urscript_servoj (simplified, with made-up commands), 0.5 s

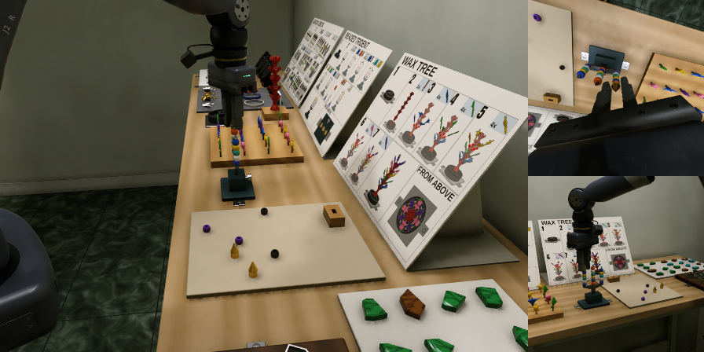R joints -10 45 67 0 68 -167, 589 92 144, 0 -1 -100, 4 100 -1, 20. Torso joints 546. Base. Camera 102 -608 420, 57 70 -43, 77 -63 -1
servoj([-0.1736, 0.7816, 1.1709, -0.0065, 1.1909, -2.9211])
rq_move(208)
set_torso([0.546])
set_base([0.000, 0.000, 0.0000])

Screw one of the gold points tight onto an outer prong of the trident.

servoj([-0.1722, 0.7827, 1.1713, -0.0044, 1.1882, -2.8769])
rq_move(254)
